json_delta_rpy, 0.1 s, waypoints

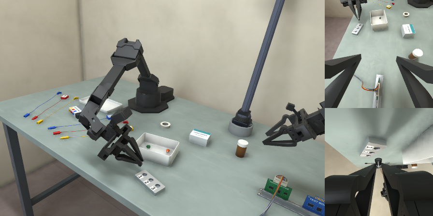R 506 -153 860, -27 82 -50, -95 -30 1, 10. L 329 151 981, 12 -69 -72, -99 -8 -9, 66. Camera 953 203 1290, -76 -50 -41, -57 82 8

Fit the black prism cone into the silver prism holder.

{"right": {"position": {"x": 1.7, "y": 9.2, "z": -11.8}, "rotation": {"roll": 0.5, "pitch": 0.2, "yaw": -0.2}, "grip": 0.10}, "left": {"position": {"x": -0.3, "y": -0.1, "z": 0.0}, "rotation": {"roll": -0.1, "pitch": 0.1, "yaw": 0.1}}}
